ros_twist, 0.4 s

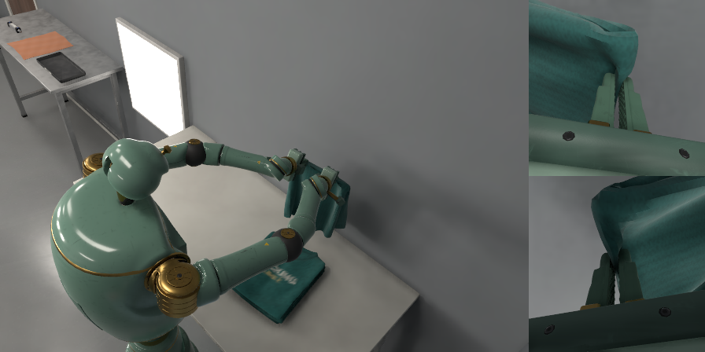R 755 -48 437, 83 30 -47, -46 -9 -88, 7. L 717 80 442, 86 23 -46, 46 9 89, 7. Base. Camera -173 -771 1496, 46 57 -68, 80 -59 5

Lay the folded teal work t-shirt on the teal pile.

right_twist: {linear: {x: -0.013, y: -0.005, z: -0.037}, angular: {x: 0.00, y: 0.00, z: 0.00}}
right_gripper: {position: 0.007}
left_twist: {linear: {x: -0.012, y: -0.004, z: -0.037}, angular: {x: 0.00, y: 0.03, z: -0.01}}
left_gripper: {position: 0.008}
cmd_vel: {linear: {x: 0.000, y: 0.000}, angular: {z: 0.000}}
